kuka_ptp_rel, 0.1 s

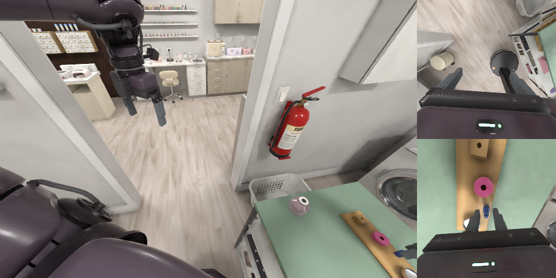R joints 91 48 -128 45 -62 26 -139, 546 -531 917, 0 0 -100, 79 -61 0, 30. L joints 8 144 10 111 -84 57 115, 357 366 1312, 0 0 -100, 0 -100 0, 110. Torso joints 814. Base. Camera 130 38 1532, 66 35 -66, 47 -88 0

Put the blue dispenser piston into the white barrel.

R: GRIP(0.0)
